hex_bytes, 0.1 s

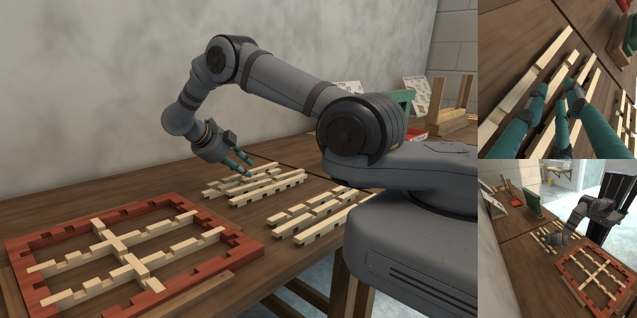R 26 337 949, 58 62 52, 47 -78 42, 31. Base. Camera 397, 0 31 95, 100 -1 0

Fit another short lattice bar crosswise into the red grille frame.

80D7D280E800800800C18800800800
